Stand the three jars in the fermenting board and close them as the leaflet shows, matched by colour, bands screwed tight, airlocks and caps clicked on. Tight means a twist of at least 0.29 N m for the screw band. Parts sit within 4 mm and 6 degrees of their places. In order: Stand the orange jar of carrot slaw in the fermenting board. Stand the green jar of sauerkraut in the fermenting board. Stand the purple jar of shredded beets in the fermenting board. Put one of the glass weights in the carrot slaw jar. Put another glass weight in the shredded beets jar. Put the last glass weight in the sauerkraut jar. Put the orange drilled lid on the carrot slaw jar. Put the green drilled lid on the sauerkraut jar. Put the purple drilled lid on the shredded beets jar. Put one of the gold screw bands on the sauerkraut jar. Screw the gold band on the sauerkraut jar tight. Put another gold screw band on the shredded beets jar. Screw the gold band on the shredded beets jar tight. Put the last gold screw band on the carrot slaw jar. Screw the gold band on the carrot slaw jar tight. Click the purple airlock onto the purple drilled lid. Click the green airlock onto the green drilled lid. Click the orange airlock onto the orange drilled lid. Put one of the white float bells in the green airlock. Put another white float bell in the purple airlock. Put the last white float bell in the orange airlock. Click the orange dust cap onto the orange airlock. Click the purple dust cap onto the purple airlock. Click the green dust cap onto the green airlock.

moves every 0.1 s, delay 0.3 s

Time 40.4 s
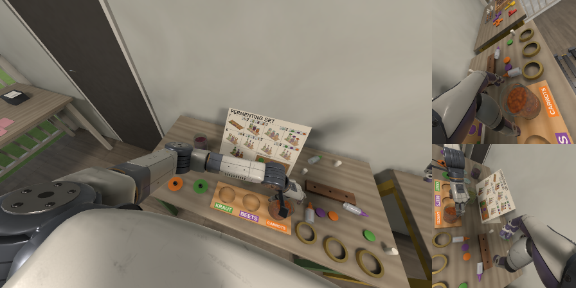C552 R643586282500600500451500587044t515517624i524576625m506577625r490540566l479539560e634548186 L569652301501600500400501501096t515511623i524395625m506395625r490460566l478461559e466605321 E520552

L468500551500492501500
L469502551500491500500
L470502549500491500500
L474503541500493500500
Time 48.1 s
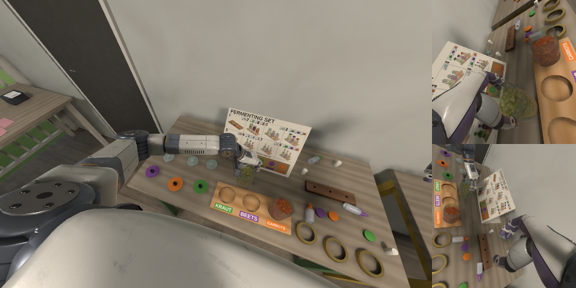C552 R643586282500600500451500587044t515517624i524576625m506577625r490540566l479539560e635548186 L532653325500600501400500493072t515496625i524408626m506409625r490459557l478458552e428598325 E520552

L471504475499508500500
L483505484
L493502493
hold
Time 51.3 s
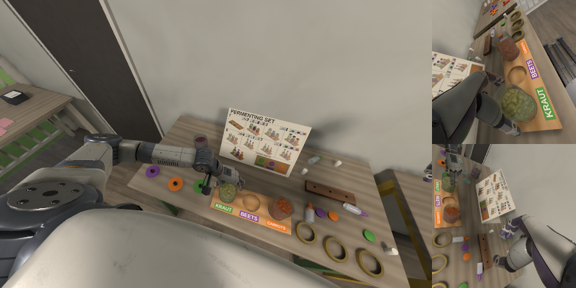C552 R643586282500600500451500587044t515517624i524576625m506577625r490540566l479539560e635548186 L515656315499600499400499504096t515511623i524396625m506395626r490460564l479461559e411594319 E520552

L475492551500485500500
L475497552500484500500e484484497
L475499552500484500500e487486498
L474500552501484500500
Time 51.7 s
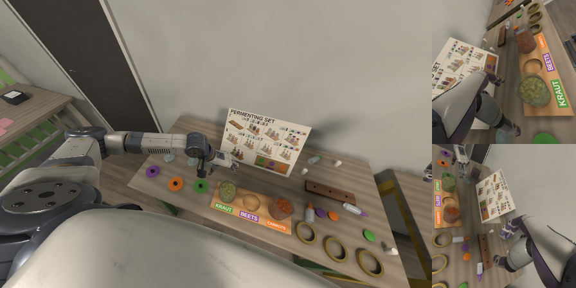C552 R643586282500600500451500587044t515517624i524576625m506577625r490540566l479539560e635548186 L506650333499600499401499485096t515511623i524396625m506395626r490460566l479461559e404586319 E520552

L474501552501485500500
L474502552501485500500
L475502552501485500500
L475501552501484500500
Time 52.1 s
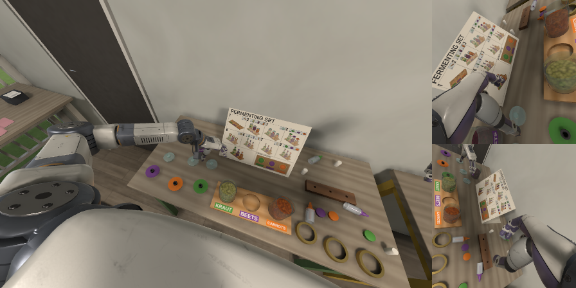C552 R643586282500600500451500587044t515517624i524576625m506577625r490540566l479539560e635548186 L497650352499600499406499466096t515511623i524396625m506395626r490460566l479461559e399582318 E520552

L475501552501484500500
L475501551501484500500
L478501545500487500500
L482501536500489500500
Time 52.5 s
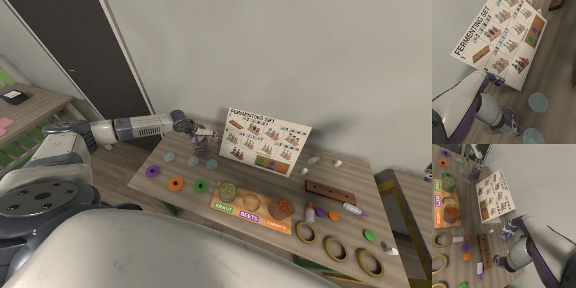C552 R643586282500600500451500587044t515517624i524576625m506577625r490540566l479539560e635548186 L487651372500600500415500447096t515511623i524396625m506395626r490460566l479461559e399581318 E520552

L488501524501493500500
hold
hold
L500499500
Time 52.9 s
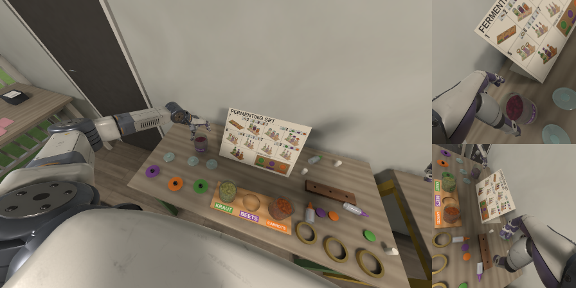C552 R643586282500600500451500587044t515517624i524576625m506577625r490540566l479539560e635548185 L480651387500600499425500434096t515511623i524396625m506395626r490460566l479461559e402581320 E520552

L500500500
L500501500
L500509500500499500500
L499518501e504503501
L499525501
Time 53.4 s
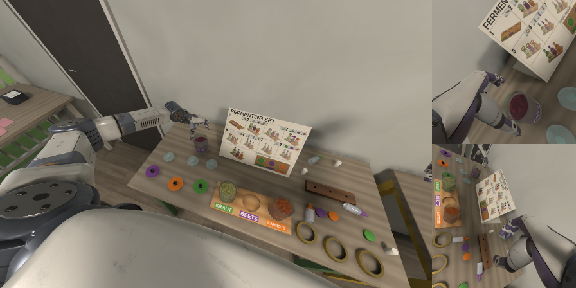C552 R643586282500600500451500587044t515517624i524576625m506577625r490540566l479539560e635548186 L480651388500600500425500434096t515511623i524396625m506395626r490460566l479461559e402581320 E520552

L499527501
L499525500
L500519500
L500510500500500500500
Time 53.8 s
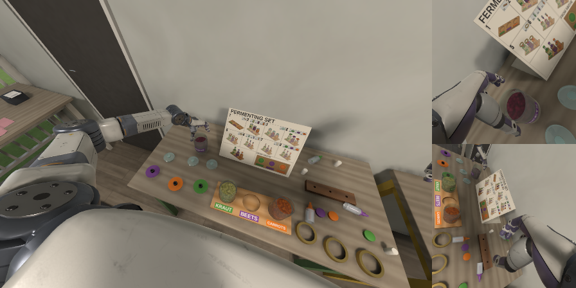C552 R643586282500600500451500587044t515517624i524576625m506577625r490540566l479539560e635548186 L479660388500600500425500433096t515511623i524396625m506395626r490460566l479461559e404584320 E520552

hold
hold
hold
L500500500
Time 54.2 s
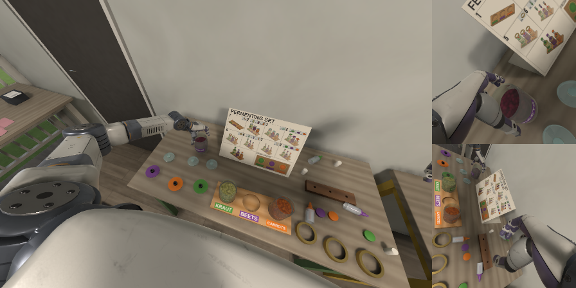C552 R643586282500600500451500587044t515517624i524576625m506577625r490540566l479539560e635548186 L479665388500600500425500434096t515511623i524396625m506395626r490460566l479461559e406586320 E520552

Lt500491501i499506501m500505500
Lt500485501i499514501m500511500
Lt499486500i500513500m500511499
Lt499489500i500510500m500511500
Lt499499500i500499500
Lt500484501i499506501m500505500r500499499l500500499
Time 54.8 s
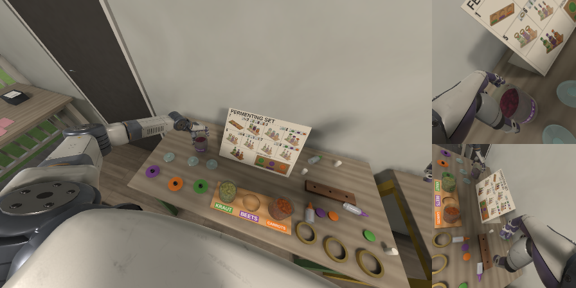C552 R643586282500600500451500587044t515517624i524576625m506577625r490540566l479539560e635548186 L479665388500600500425500434081t516500625i523406626m506403626r490460566l479461559e406586320 E520552

Lt502468498i499514501m500511499r500500497l500500497
Lt503455493i499521499m500517497
Lt503457493m500518497r500500497
Li499522499m500519497r500500497l501499498
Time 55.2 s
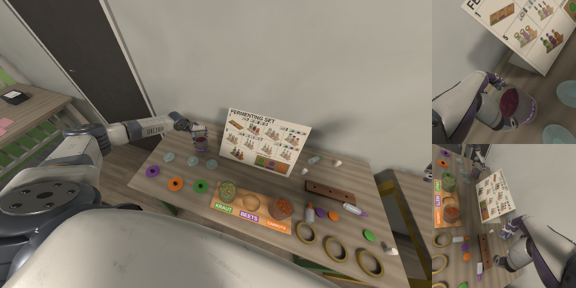C552 R643586282500600500451500587044t515517624i524576625m506577625r490540566l479539560e635548186 L479665388500600500425500433073t515497625i524409626m506409625r490460564l479461558e406586320 E520552

Lt502458492l501499498
Lr500500497l501499498
L501498501l500500498
L500491500r500499497l500500498
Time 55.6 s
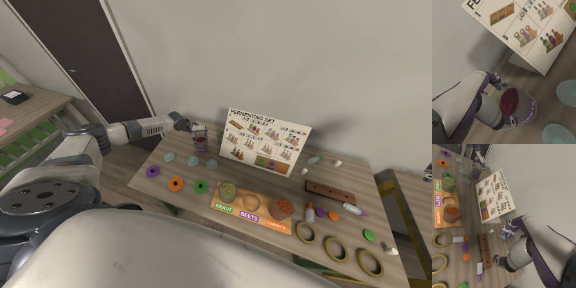C552 R643586282500600500451500587044t515517624i524576625m506577625r490540566l479539560e635548186 L479665388500600500425500433072t516496625i524409626m507409625r490460561l479460555e406586320 E520552

L501480500
L504464496500501500500i498522499l500499498
L508452489500502500500
L516450479500503500500t503458492r499499499
L523456470500505500500
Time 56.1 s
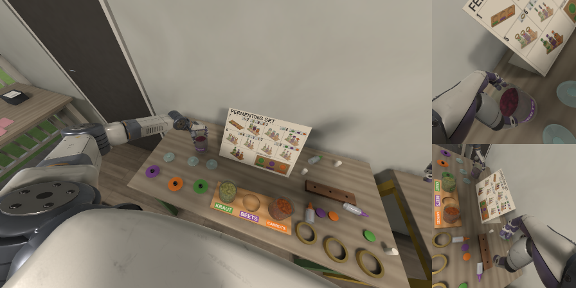C552 R643586282500600500451500587044t515517624i524576625m506577625r490540566l479539560e635548185 L480659387500600500425500434072t515496625i524409626m507409625r491459558l479459552e404584319 E520552

L530465463500507500500
L533472459500507500500r500499499
L534478457500507500500e504497504
L535482455499508500500e507499506
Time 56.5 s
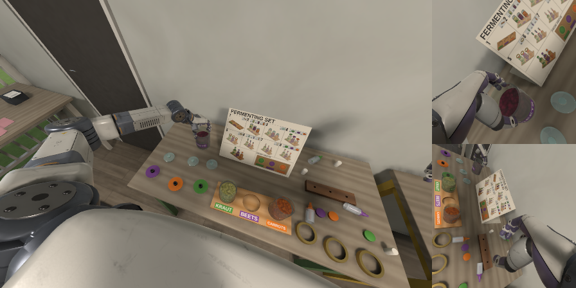C552 R643586282500600500451500587044t515517624i524576625m506577625r490540566l479539560e635548186 L488642377500600500421500439072t515496625i524409626m507409625r490458557l478459552e400579320 E520552

L536484455499509500500e511502508
L536486454499508500500e514506508
L537486454500508499500e517507509
L536487455500508499500e520508510
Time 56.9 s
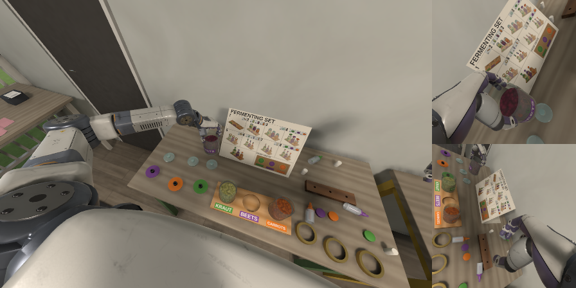C552 R643586282500600500451500587044t515517624i524576625m506577625r490540566l479539560e635548185 L501635360499600500415499447072t515496625i524409626m507409625r490458556l478459551e402579321 E520552

L536487455500508500500e524509512
L535486455500508500500e529509512
L536486454500508500500e532509513
L535487455499508500500t504458492i497522499r500499499e536509512
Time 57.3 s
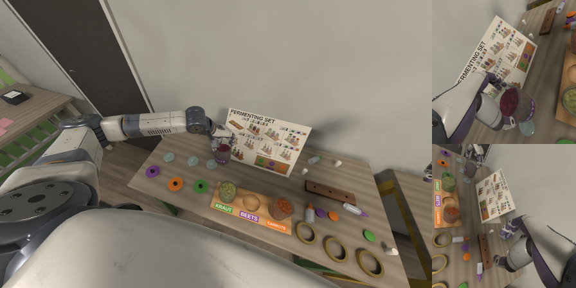C552 R643586282500600500451500587044t515517624i524576625m506577625r490540566l479539560e635548185 L515630342500600500410500457072t515496625i524409626m507409625r490458556l478459551e410582325 E520552

L536489454499508500500e539510512
L536493454500508500500e542511510
L536500455500508500500
L535508456500508500500
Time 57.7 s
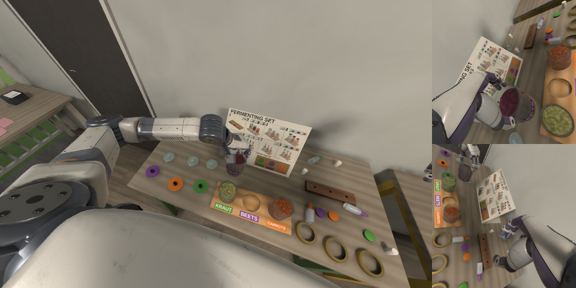C552 R643586282500600500451500587044t515517624i524576625m506577625r490540566l479539560e635548185 L527627326500600500406500466072t516496625i524409626m506409625r490457556l478459551e425586330 E520552

L529523462500507500500
L523536470500506499500
L513547482
L505550492
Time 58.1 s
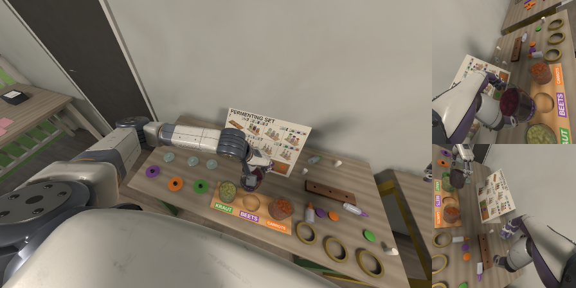C552 R643586282500600500451500587044t515517624i524576625m506577625r490540566l479539560e634548185 L542630307499600500403499477072t517496625i523408626m506409625r490457556l478459551e441593330 E520552

L500545498t501458492e496517487
L499534500e496511491
L500518500e498505496
hold
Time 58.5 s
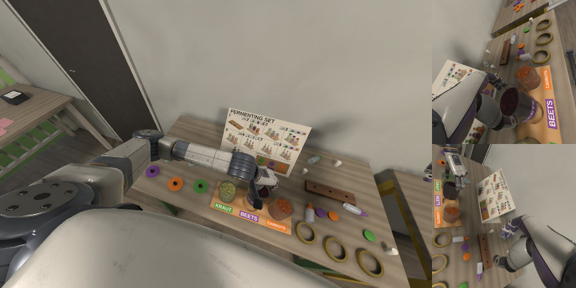C552 R643586282500600500451500587044t515517624i524576625m506577625r490540566l479539560e635548185 L546649302500600500402500480072t517496625i523408626m506409625r490457556l478459551e443603324 E520552

hold
hold
hold
Lt500458492i499522499
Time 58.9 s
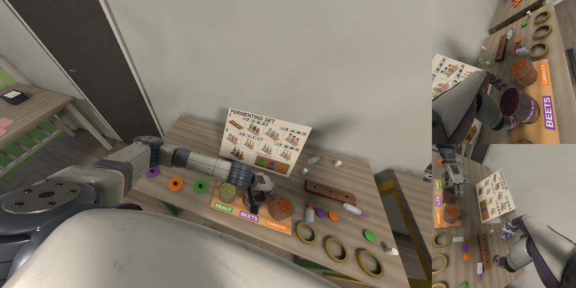C552 R643586282500600500451500587044t515517624i524576625m506577625r490540566l479539560e634548185 L546654302500600500402500480072t517496625i523408626m506409625r490457556l478459551e443604323 E520552

hold
L500497500
hold
hold
hold
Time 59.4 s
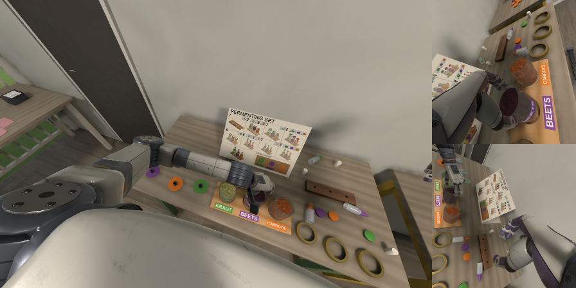C552 R643586282500600500451500587044t515517624i524576625m506577625r490540566l479539560e635548185 L546654302500600500402500480072t515496625i524409626m506408625r490457556l478459551e443604323 E520552

L498503500
L496509499
L497514499
L499516499t503459493
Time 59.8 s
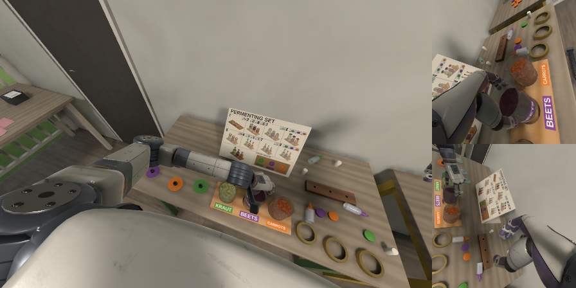C552 R643586282500600500451500587044t515517624i524576625m506577625r490540566l479539560e635548185 L546655302500600500402500480072t515496625i524409626m506408625r490457556l478459551e443604323 E520552

L500515500
L500513499
L500506500501500500500
hold
